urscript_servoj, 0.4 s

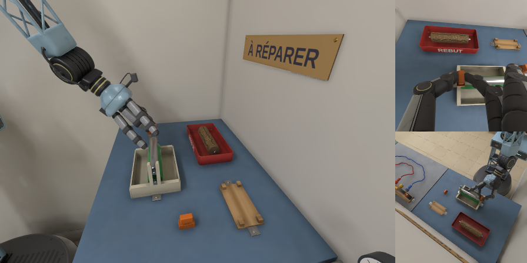R joints -1 22 16 134 45 -27 55, 692 96 130, 70 -7 -71, -3 -100 6, 7, tips 0 -16 174, 30 106 171, 0 14 177, -30 95 176. Torso joints 481. Camera 735 -490 405, 18 87 -46, 98 -20 2
servoj([-0.0111, 0.3896, 0.2752, 2.3449, 0.7772, -0.4771, 0.9526])
rq_move(244)
set_thumb([0.000, -0.016, 0.174])
set_index([0.030, 0.106, 0.171])
set_middle([0.000, 0.014, 0.177])
set_ring([-0.030, 0.095, 0.176])
set_torso([0.481])

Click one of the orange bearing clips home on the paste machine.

servoj([-0.0074, 0.3936, 0.2771, 2.3435, 0.7701, -0.4795, 0.9570])
rq_move(241)
set_thumb([0.000, -0.017, 0.174])
set_index([0.030, 0.107, 0.171])
set_middle([0.000, 0.015, 0.178])
set_ring([-0.030, 0.096, 0.176])
